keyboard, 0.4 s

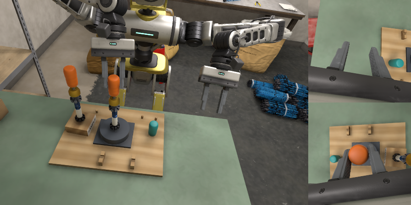R -71 358 428, 6 85 -52, -99 0 -12, 32. L 229 414 420, -11 77 -63, -98 0 17, 40. Base. Camera 607, 8 70 71, 99 -12 0

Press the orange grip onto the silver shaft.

R> a1 z34
